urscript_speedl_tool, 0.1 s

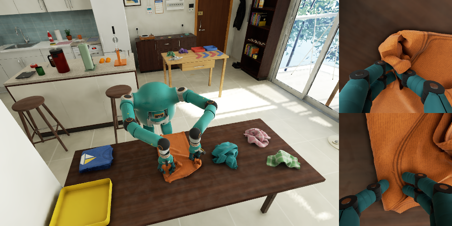R -58 940 689, 3 100 -4, 98 -2 20, 20, tips 0 -19 145, 12 18 146, -12 18 147. L 128 935 779, 3 100 3, -77 4 -64, 0, tips 0 8 147, 12 -6 148, -12 -5 148. Base. Camera 959, -3 58 82, 100 5 0

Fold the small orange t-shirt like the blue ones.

speedl(in_tool([0.000, 0.000, 0.000, 0.00, 0.00, 0.00]), a=5) # right
rq_move(211) # right
set_thumb([0.000, 0.000, 0.000]) # right
set_index([0.000, 0.000, 0.000]) # right
set_middle([0.000, 0.000, 0.000]) # right
speedl(in_tool([0.007, -0.009, 0.003, 0.00, 0.00, 0.00]), a=5) # left
rq_move(255) # left
set_thumb([0.000, 0.000, 0.000]) # left
set_index([0.000, 0.000, 0.000]) # left
set_middle([0.000, 0.000, 0.000]) # left
set_base([0.000, 0.000, 0.00])
